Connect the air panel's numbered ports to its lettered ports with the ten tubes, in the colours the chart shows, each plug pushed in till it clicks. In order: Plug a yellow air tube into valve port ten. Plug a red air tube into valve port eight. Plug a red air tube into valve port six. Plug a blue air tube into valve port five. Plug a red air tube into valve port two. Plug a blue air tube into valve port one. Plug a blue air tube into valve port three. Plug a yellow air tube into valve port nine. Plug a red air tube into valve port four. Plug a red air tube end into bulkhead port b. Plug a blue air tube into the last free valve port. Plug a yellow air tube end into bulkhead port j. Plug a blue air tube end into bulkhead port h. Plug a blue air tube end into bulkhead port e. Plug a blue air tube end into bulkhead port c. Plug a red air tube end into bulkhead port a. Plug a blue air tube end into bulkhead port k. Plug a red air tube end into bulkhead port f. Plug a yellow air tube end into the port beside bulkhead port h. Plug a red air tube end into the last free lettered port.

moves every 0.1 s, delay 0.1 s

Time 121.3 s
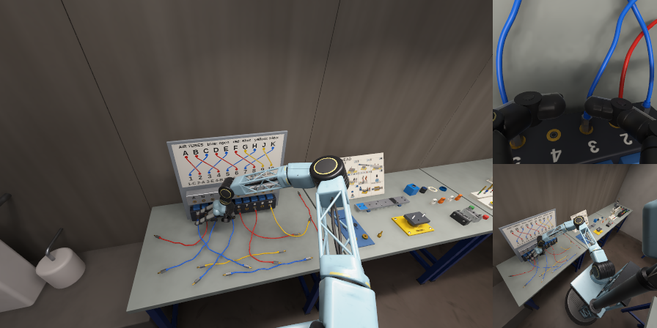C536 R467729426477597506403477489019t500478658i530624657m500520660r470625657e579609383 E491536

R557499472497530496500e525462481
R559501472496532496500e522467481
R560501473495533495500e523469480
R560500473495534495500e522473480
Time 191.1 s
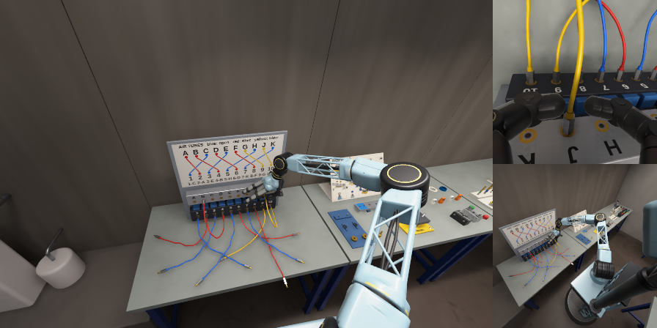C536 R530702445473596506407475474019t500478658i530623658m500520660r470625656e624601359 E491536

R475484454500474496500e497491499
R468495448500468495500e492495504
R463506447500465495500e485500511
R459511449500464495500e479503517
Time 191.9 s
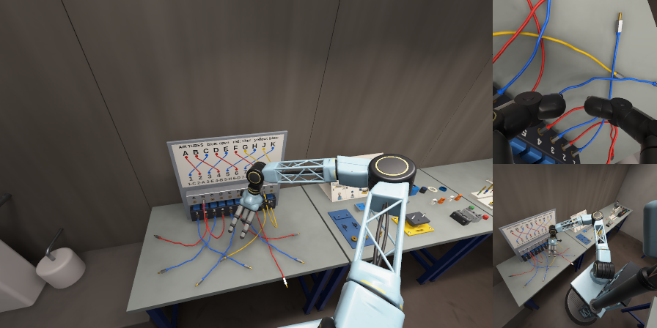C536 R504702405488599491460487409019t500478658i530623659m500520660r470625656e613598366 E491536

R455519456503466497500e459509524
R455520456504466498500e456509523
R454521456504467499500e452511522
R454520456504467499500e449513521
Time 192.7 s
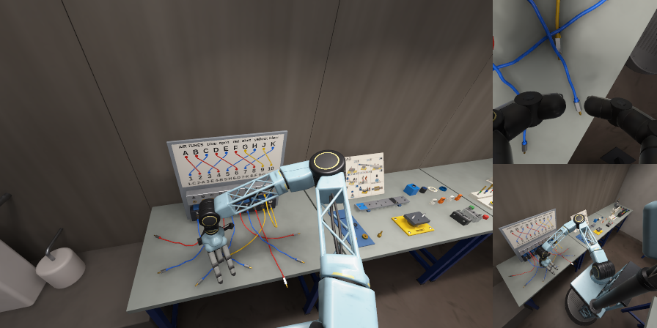C536 R466719368501600497556497417019t500478658i530623659m500520660r470625656e572606384 E491536

R477511478502483501500
R486506486501490501500
R494502494500495501500
hold
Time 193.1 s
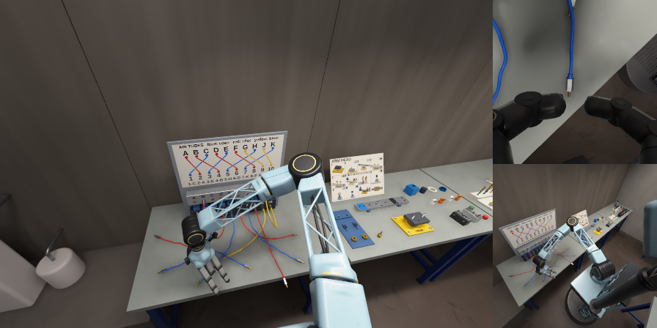C536 R455724358500600501576500435019t500478658i530623659m500520660r470625656e557610387 E491536

R500500500
hold
R500501500
R501506502500501500500
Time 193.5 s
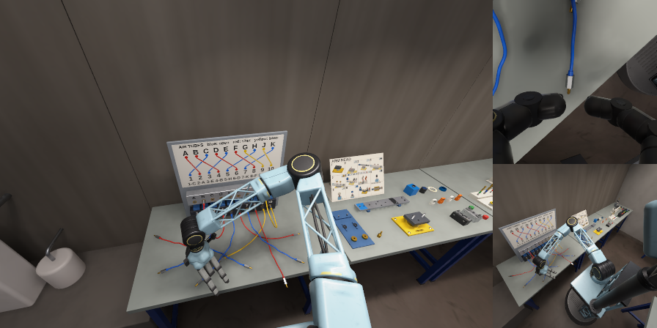C536 R454725358500600500577500437019t500478658i530623659m500520660r470625656e557611387 E491536

R501513503
R501526505500502500500e498518503
R502537507501503500500e498526504
R502542507e497528504
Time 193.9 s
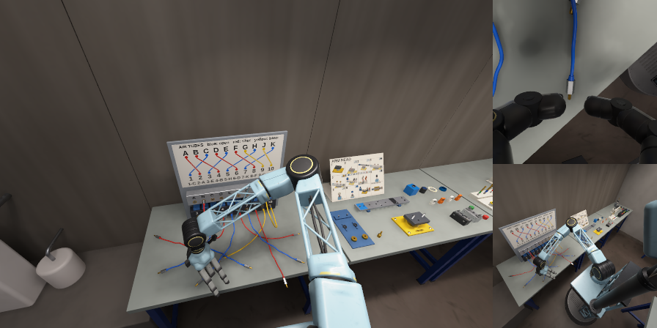C536 R455731359500600500576500435019t500478658i530623659m500520660r470625656e556614388 E491536

R502540505500502500500e496526503
R501534503e495523502
R501526502e496519501
R501517501e500511501
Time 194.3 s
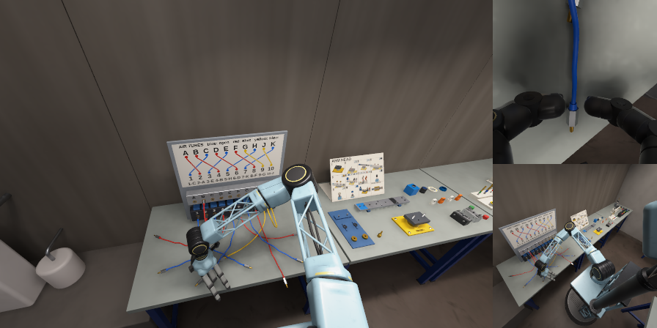C536 R455747361500600500574500433019t500478658i530623659m500520660r470625656e554625389 E491536

R501510500
R500505500
hold
hold
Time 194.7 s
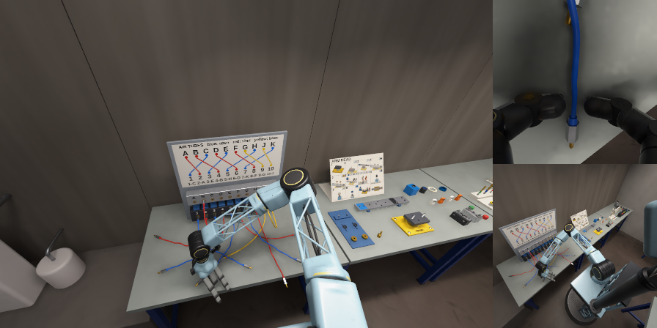C536 R455752362500600501574500433018t500478658i530623659m500520659r470625656e554629390 E491536

Rt500503500i500502498m500497500
Rt500504500m500496500
hold
Rt500504500m500496501
Rm500496501
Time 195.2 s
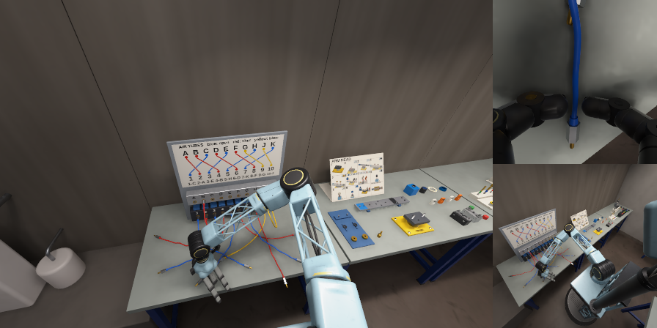C536 R455752362500600501574500433013t500481657i530623659m500517659r470625656e554629389 E491536

Rt500503501
Rt500503501m500496501
Rt500503501m500496501
Rt500504501m500496501
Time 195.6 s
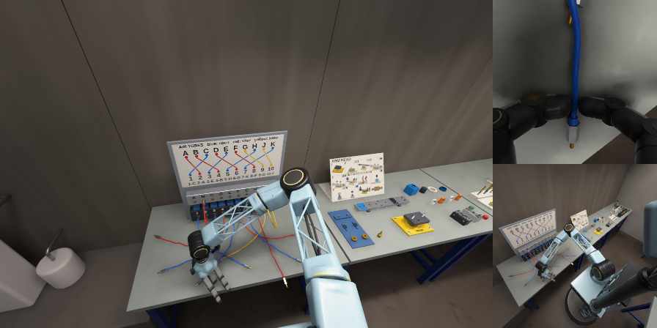C536 R455752362500600501574500433006t500484657i530623659m500513659r470625656e554629389 E491536

Rt500504500m500496500
Rt500504500m500495500
Rt500505500
Rt500505497i500501499m500490495r500497503
Rt500512492i500497502m500480487r500493506
Rt500517488i500494505m500473481r500493506
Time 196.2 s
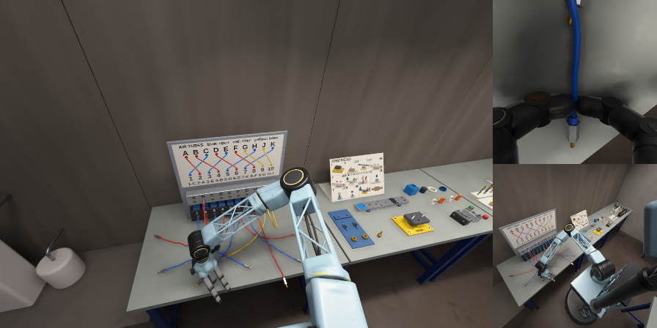C536 R455752362500600501574501433000t500487658i530622659m500511660r470625657e554629389 E491536

Ri500491507r500493506
Ri500490508r500492506
Ri500490508r500492506
R499502501501500502500i500490508r500492506
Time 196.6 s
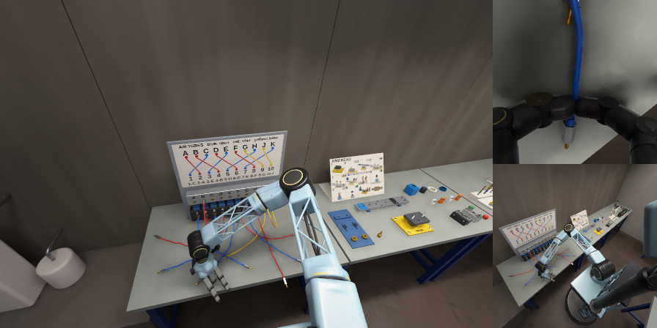C536 R455752362501600500574499433000t500489657i530619662m500507658r470616664e553629390 E491536

R499502501t500516490r500492505
Ri500490508
Rr500497502
R499501501r500496502
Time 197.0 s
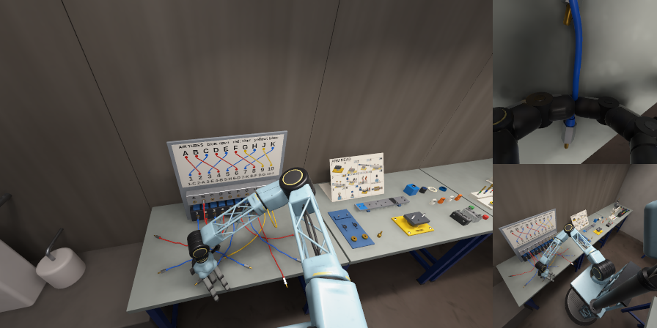C536 R456752361502600500574499433000t500489657i530618663m500507658r470606671e553629390 E491536

R499500501r500496502
R499496501i500491507m500476483r500497501
R499491501r500497501
R499487500i500491506r500496502
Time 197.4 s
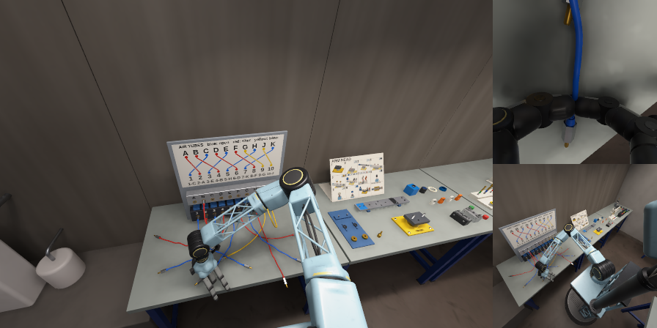C536 R455751362501600500574499432000t500489657i530616664m500507658r470602673e553628389 E491536

R500484499r500495502e506492499
R501483500r500495502
R500485500i500495503
R500488500i500494503r500498501
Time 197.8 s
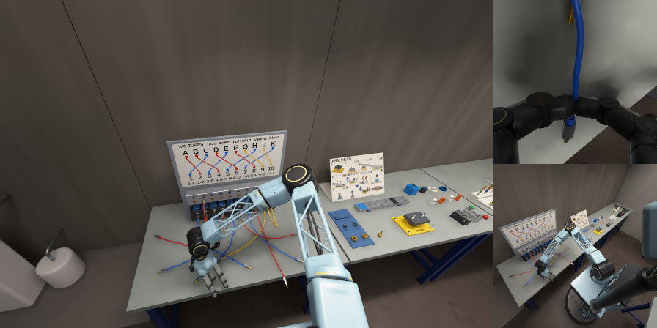C536 R455745362500600501574501433000t500489657i530607670m500507658r470597675e555623389 E491536

hold
Ri500496502
R500500500i500496502
Ri500495502
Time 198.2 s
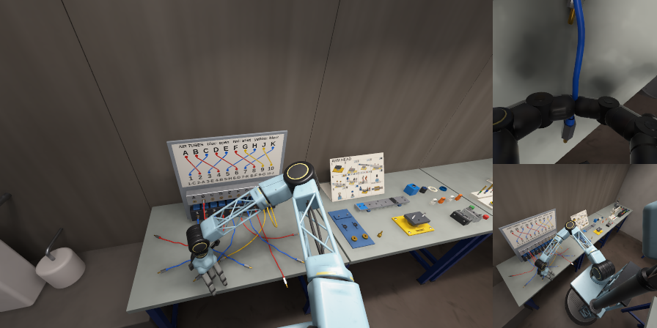C536 R455742362500600501574501433000t500489657i530601674m500507658r470595676e556621389 E491536

hold
Ri500497501
Ri500498501
R501496502500502500500
R504489505499504500500e508495499
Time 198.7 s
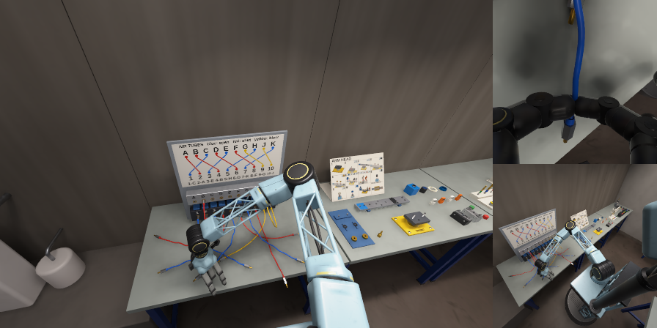C536 R455742362500600501574501433000t500489657i530596676m500507658r470595676e556621389 E491536

R513483515498512500500e520492497
R525480529497523499500e534488495
R534480541496531499500e546491493
R538483546495535500500e552492490
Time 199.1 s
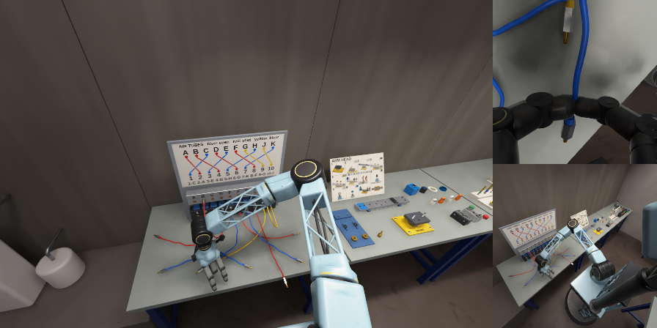C536 R461735368500600499560499420000t500489657i530595676m500507659r470595676e564617388 E491536

R541486547494537501500e550496488
R541486546495537501500e549495486
R541483544495537501500e548492484
R542481541496538502500e545493482
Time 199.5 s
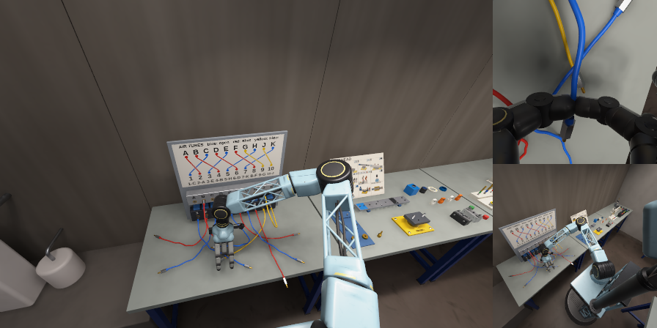C536 R477729387497600492510492401000t500489657i530595676m500507659r470595676e586615382 E491536

R542477538496538503500e545489479
R542475535497537504500e545486476
R542472534497537504500e543484474
R543470532497537504500e541483472
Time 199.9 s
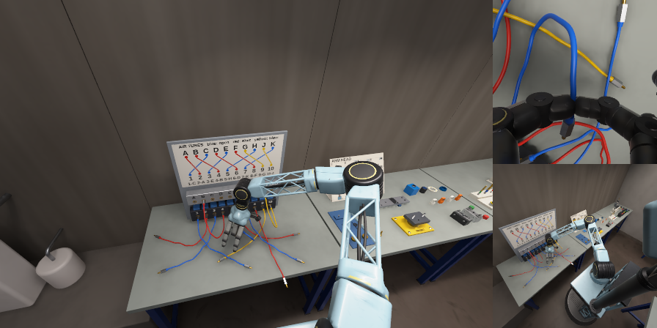C536 R495719404487599490456485411000t500489657i530595676m500507659r470595676e606610373 E491536

R542470532498537504500e538481471
R541471534499537505500e532481472
R535477538500534505500e522485479
R527486542500528504500e511493489
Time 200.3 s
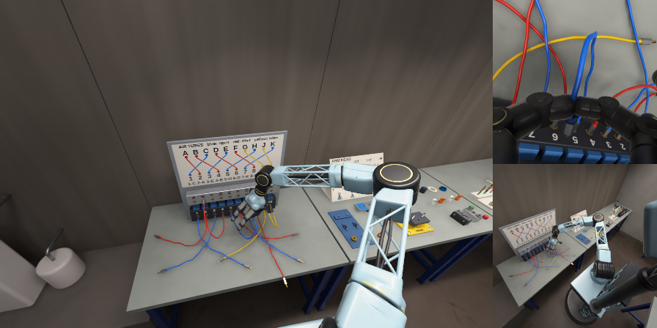C536 R513707418477597498417479449000t500489657i530595676m500507659r470595676e621603362 E491536

R515495537500518502500e501499499
R505502526500508501500e496505505
R500504513501502500500e496505505
hold
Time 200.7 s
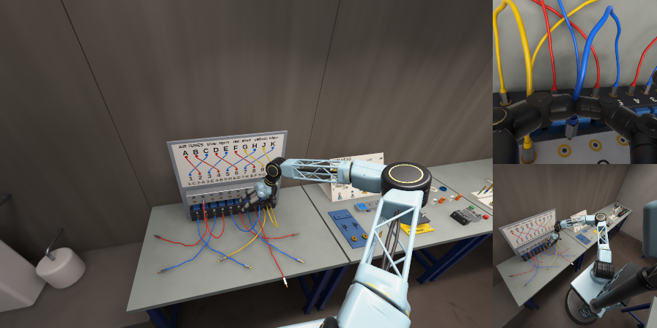C536 R520704433473596504406475476000t500489657i530595676m500507659r470595676e624602360 E491536

R500500501
hold
R499500500
hold
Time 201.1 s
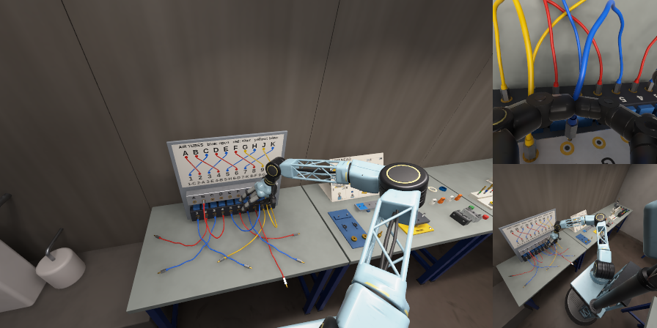C536 R520704435473596505406475476000t500489657i530595676m500507659r470595676e623603360 E491536

hold
hold
R500499503
R501499507
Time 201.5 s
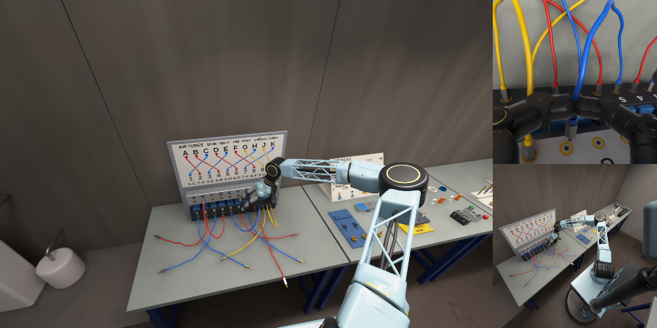C536 R520704435473596505406475476000t500489657i530595676m500507659r470595676e623602360 E491536

R501499509
R500499508
R498501508
R497504508
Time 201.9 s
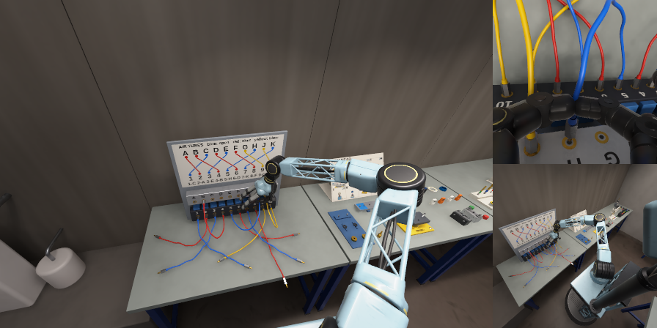C536 R520704438473596505406475475000t500489657i530595676m500507659r470595676e622603361 E491536

R497504507
R499503505
R500502504
R501502503
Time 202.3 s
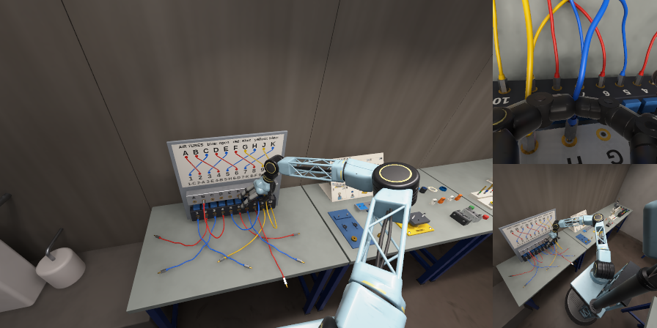C536 R519705441473596505406475476000t500489657i530595676m500507659r470595676e620604363 E491536

hold
hold
hold
hold
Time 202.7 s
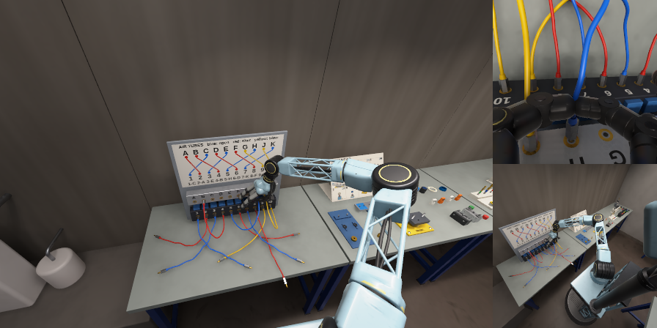C536 R520706441474596505406476476000t500489657i530595676m500507659r470595676e620604364 E491536

R498500504
R496500507
R496500510e496508505
R497500512
R498500512
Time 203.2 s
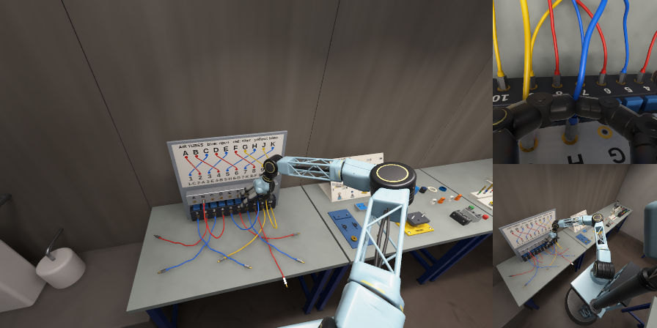C536 R519705443474596505406476476000t500489657i530595676m500507659r470595676e619605365 E491536

R497500513m500475482
R497501513
R498501511
R499500509
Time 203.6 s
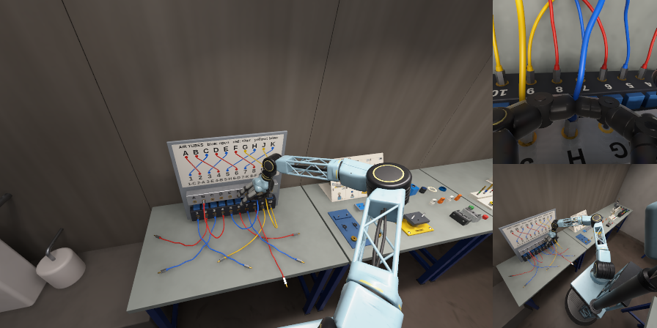C536 R518706446474596505406476476000t500489657i530595676m500508659r470595676e617607367 E491536

hold
hold
R500500505t500514491i500503499m500478485r500503499
R500500501t500504496i500514492m500491493r500514492
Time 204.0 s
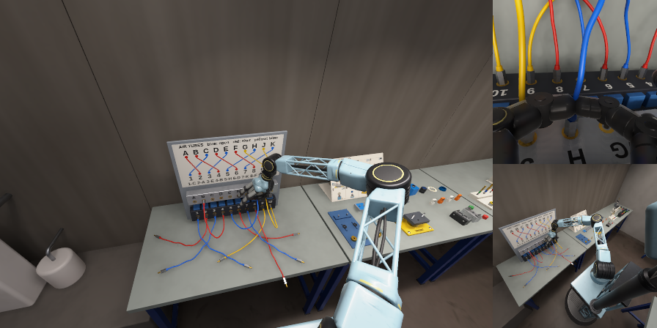C536 R518705446474596506406476476000t500489657i530595676m500508659r470595676e617606367 E491536

R500500499t500493500i500517491m500506499r500517491
R501501498t500489502i500526483m500512501r500521487
R501502498t500489501i500517488m500513502r500518487
R502501498t500489501i500510492
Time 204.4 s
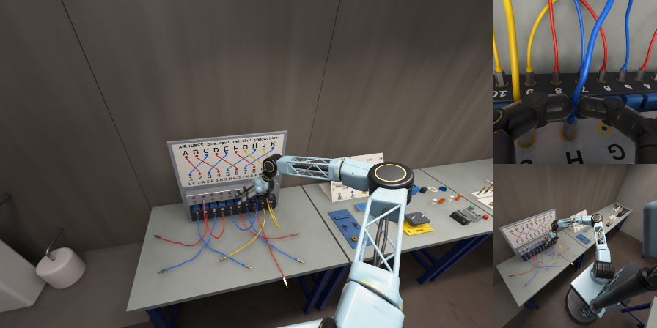C536 R518705444474596506406476475008t500484657i530618663m500515659r470616665e618605365 E491536

R502501498t500490501i500505496m500503501
Rt500491502r500505496
Rt500492502m500499500
hold
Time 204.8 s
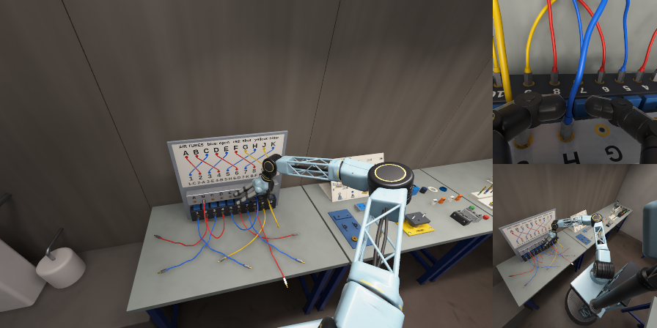C536 R518705444474596505406476474019t500478656i530623659m500521660r470622659e618605365 E491536

hold
Rt500494503
R504500499
R503494496500501501500
R501486491500499500500e506494494
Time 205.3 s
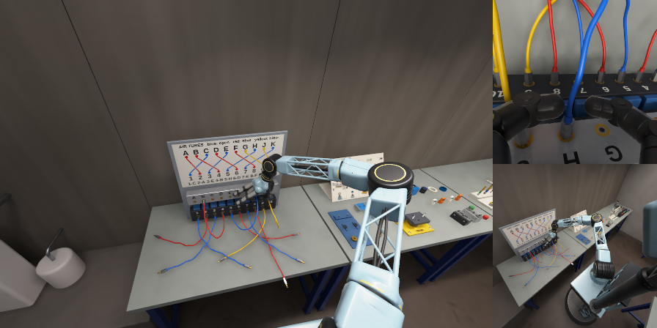C536 R518705444474596505406476474020t500477657i530623659m500520660r470625657e618605365 E491536

R490478480500491499500t500496502
R475475469499482498500t500498501
R460481461499474496500t500503500e482490509
R452490458500469494500t500505499e472495516
